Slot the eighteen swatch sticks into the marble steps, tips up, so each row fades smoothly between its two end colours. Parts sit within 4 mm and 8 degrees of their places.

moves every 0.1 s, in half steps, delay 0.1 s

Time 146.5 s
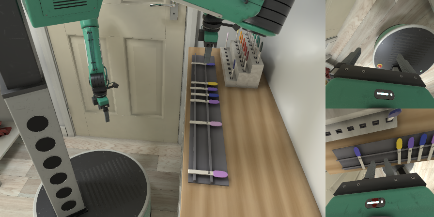C538 R546626485499600500489500401027e555547393 L424725520501600500548499413110e410593569

R477526435504500539500
R483524447504500537500
R487524462504500532500
R490522476503500527500e492514487
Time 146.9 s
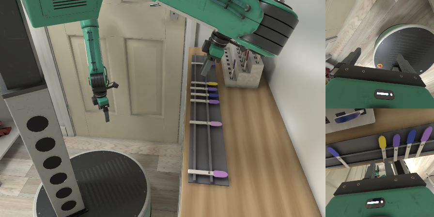C538 R541632469467594504489500401027e552551380 L424725520501600500548500413110e410593569

R494516488502500518500
R496508495500500510500
R497502498499500504500
hold
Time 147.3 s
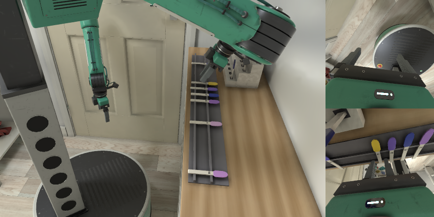C538 R540636466454589505489500401027e551554378 L424725520500600500548499413110e410593569

hold
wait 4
R497500501
hold
hold
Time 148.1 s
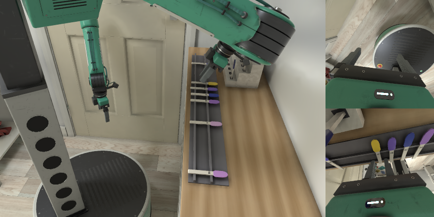C538 R540636466454588505489500401027e551554378 L424725520501600500548500413110e410593569

hold
R500510500
R499520502
R499526502
R500522500
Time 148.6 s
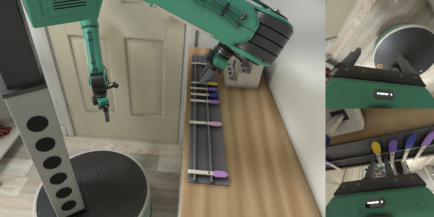C538 R540638467453588505489500401027e550555379 L424725520501600500548500413110e410593569

R499514497
R498508499
R498502499
hold
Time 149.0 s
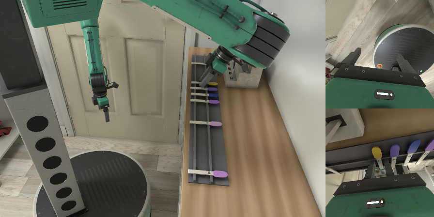C538 R540642467453588505489500401027e550557380 L424725520501600500548499413110e410593569

R498498499500500500481
hold
hold
hold
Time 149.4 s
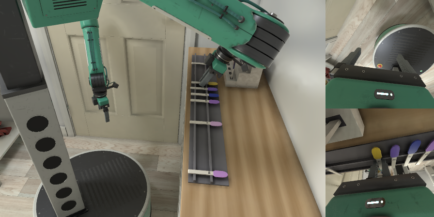C538 R540642467453588505489500401011e549557380 L424725520501600500548500413110e410593569

R500496500499500497500
R501482506499500487496
R503466514498500474500
R509454533497500466500
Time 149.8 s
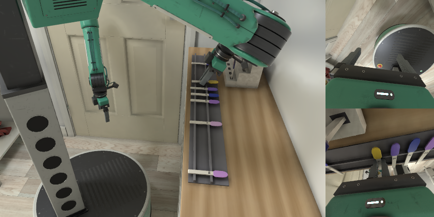C538 R540640468459591505489500401011e550556380 L424725520500600500548500413110e410593569

R517450553496500463500
R521450571495500462500
R521456578496500461500e520466584
R523460582496500461500e514470592
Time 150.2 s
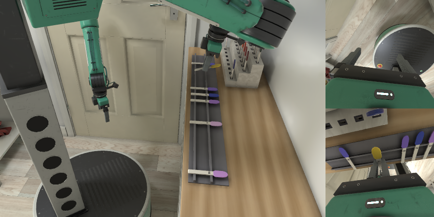C538 R544630479484599501489500401011e554550388 L424725520501600500548500413110e410593569

R526462581496500461500
R525464583496500461500
R525468583496500461500
R528470583496500461500
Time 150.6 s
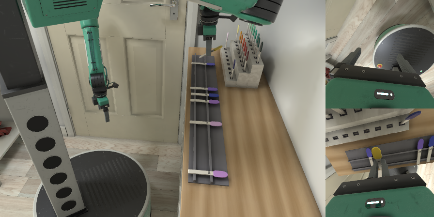C538 R549624495509600499489500401011e556544407 L424725520501600500548499413110e410593569

R532470583496500461500e483478602
R536468581497498459500e478474602
R540468579497498459500e473478595
R547472572496500461500e467484589
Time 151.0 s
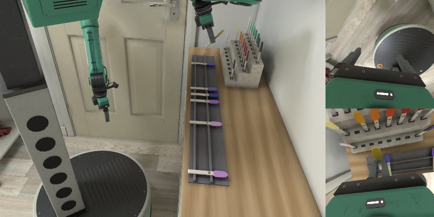C538 R558617515541591495489499401011e552539428 L424725520501600500548499413110e410593569

R556474563496500461500e466486581
R571478545496500461500e471492560
R583486524497500459500e477498540
R585496503497500459500e482506526
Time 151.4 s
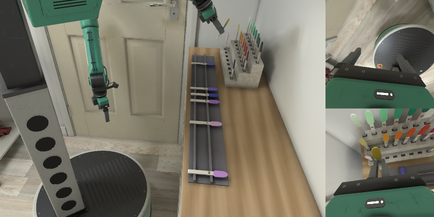C538 R571612527565576492489499401011e546536445 L424725520501600500548499413110e410593569

R576504492497500462500e484510523
R560512488497500466500
R544516489496500471500
R525514493497500476500
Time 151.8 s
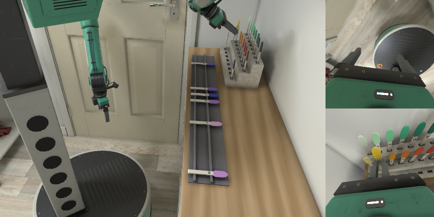C538 R586613527583555490488499401011e542538450 L424725520501600500548499413110e410593569

R512512494499500484500
R506508495
R501506496
R498502496500500500500
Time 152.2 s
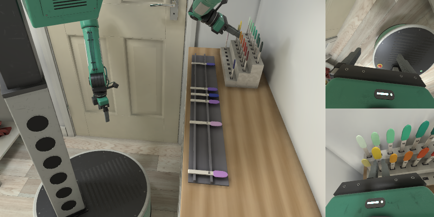C538 R589616527588547489488499401011e539542452 L424725520501600500548499413110e410593569

hold
hold
R499498497
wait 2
R501498496
hold
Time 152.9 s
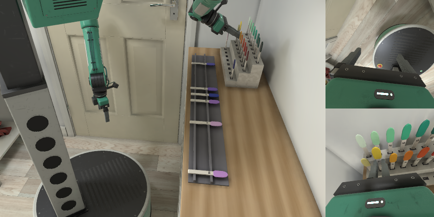C538 R588616527588547489488499401011e539542452 L424725520501600500548499413110e410593569

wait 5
R498500496
R498504496
R499508497
R499512497
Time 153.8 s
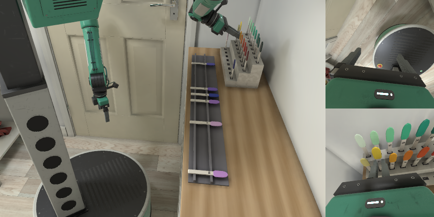C538 R589617526588547489488499401011e539543452 L424725520501600500548499413110e410593569

R499518497
R499524497
R499522497
R498516496
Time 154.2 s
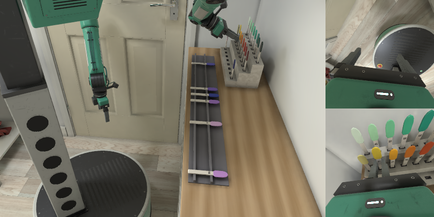C538 R589621526588547489488499401011e538546453 L424725520501600500548499413110e410593569

R498508496
hold
R499498497
hold
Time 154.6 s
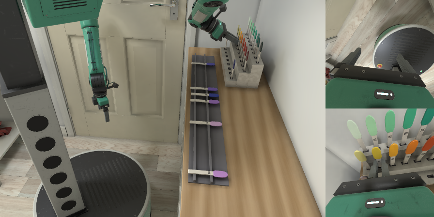C538 R589623526588547489488499401011e537548453 L424725520501600500548499413110e410593569

R499498497500500500510
R499498497500500500508
hold
hold
R495496497502500501500
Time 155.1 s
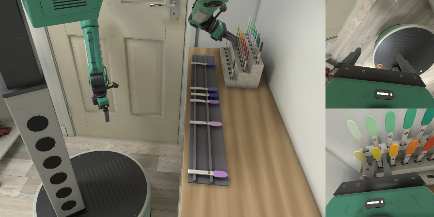C538 R589623526588547489488499401019e537548453 L424725520501600500548499413110e410593569

R481490499502500511500e508484496
R460482501503500524500e518472488
R435474506503500534500e523468482
R413474503505500538500e524474480
